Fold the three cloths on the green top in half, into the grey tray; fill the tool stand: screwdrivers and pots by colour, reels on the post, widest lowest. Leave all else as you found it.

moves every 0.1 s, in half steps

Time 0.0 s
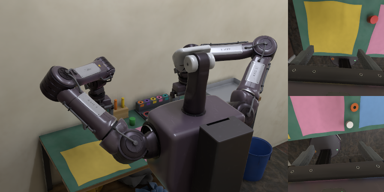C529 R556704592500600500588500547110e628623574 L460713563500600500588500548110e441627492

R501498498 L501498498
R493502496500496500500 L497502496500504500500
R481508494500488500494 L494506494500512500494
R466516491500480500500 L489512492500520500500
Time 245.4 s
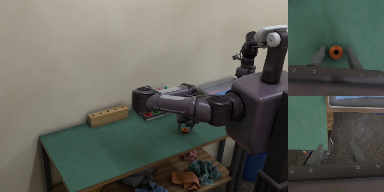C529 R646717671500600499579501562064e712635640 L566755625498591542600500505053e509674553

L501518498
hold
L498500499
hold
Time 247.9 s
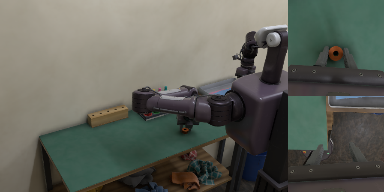C529 R646717671500600499579501562064e712635640 L566758625497591542600500505035e509675553

hold
hold
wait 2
L499486497e498488504
L499472497e500480504
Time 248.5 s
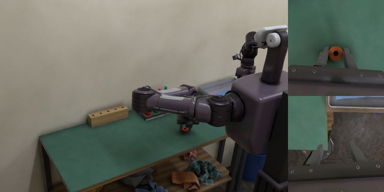C529 R646718671500600499579501562064e712635640 L566756625497591542600500505035e509674553

L501458498
L501448498
L501444498
L502446501501500498500
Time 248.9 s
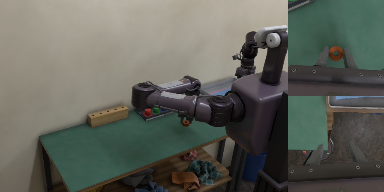C529 R646717671500600499579501562064e712635640 L566746625497591542600500505035e509669553

L500448512
L499452527500498500500
L498464549500496500500e517476539
L498476570500494500500
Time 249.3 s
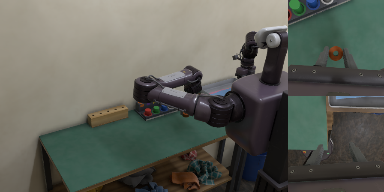C529 R646718670500600499579501562064e712636640 L565736634497591542600500507035e511664557

L497486580500492500500
L497494580502492501500
L498496579502492501500
L497496580502492501500
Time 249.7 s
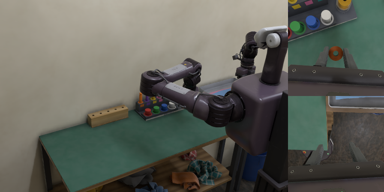C529 R646718671500600499579501562064e712636640 L565735650495591542599500513035e517663569

L497494580502492501500e539496551
L497494580501492498500e543492551
L497494580501492498500
L496496578502492501500
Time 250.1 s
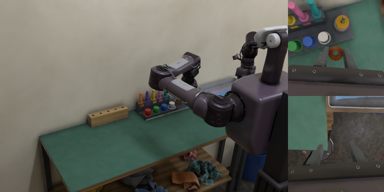C529 R646718671500600499579501562064e712636640 L564734671492591541598500520035e527662581

L496496578502492501500
L495496579502492501500
L495496579502492501500
L496498575500494500500
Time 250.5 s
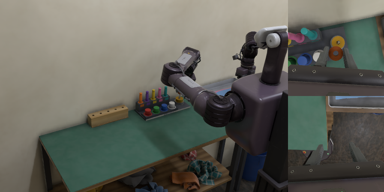C529 R646718671500600499579501562064e713636640 L563733690489591540597500526035e541663592

L496508553502496501500
L497516526
L496516507
L498512499
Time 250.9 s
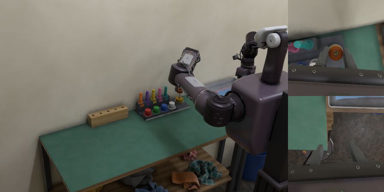C529 R646717671500600499579501562064e713636640 L563737696488590541596500527035e549665597

L500508496
hold
hold
hold
hold
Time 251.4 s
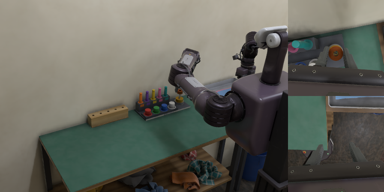C529 R646718671500600499579501562064e713636640 L563738696488590541596500527035e549665597

hold
L498496495
hold
L498498495
hold
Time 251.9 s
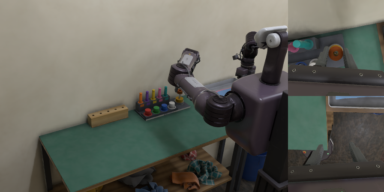C529 R646718671500600499579501562064e713636640 L563737696488590541596500527035e549665597

hold
hold
L499500497500498500500
L501502498
L502504496
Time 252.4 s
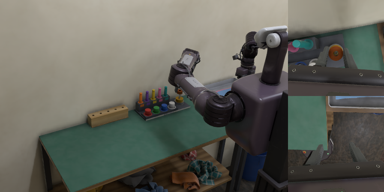C529 R646718671500600499579501562064e713636640 L563738696488591541596500527035e549666597

L502506496
L499510497498500499500
L499510497
L500510496
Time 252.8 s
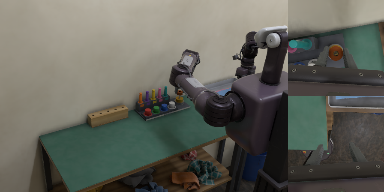C529 R646718671500600499579501562064e713636640 L563740696488591540596500528035e551667597

L500510496
L500510496
L500508496
L500508496
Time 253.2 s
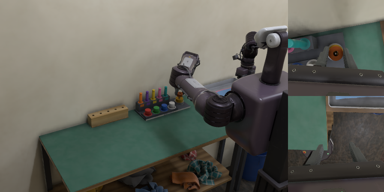C529 R646718671500600499579501562064e713636640 L563743696488591540596500527035e551668597

L499510497e505502503
L499510497
L500510496
L500510496
